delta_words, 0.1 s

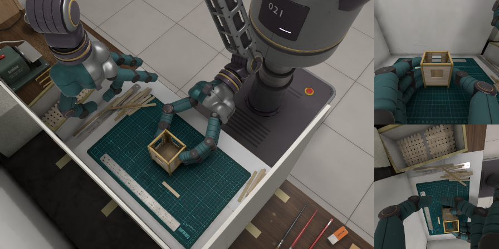R -256 779 456, 0 100 1, 76 -1 65, 22, tips 0 -27 208, 37 164 207, 0 24 211, -37 164 207. L -45 883 370, -65 26 -72, -74 0 67, 79, tips 0 55 232, 37 -52 234, 0 -52 234, -37 -52 234. Camera 1702, -1 90 44, 100 1 0

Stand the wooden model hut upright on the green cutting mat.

R right 0 close 1t500500500i500500500m500500500r500500500 L left 1 down 1 away 1 open 4t500503500i500497500m500497500r500497500
